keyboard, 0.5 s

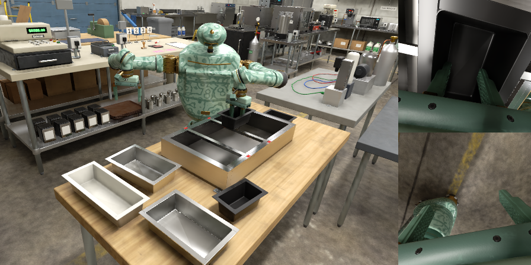R -342 502 1345, -1 100 -1, -100 -1 3, 110. L 209 520 1196, 0 100 -1, -76 1 65, 45. Base. Camera 1431, 3 45 89, 100 -6 0

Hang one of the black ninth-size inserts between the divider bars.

L> a107 f11 s1 z5
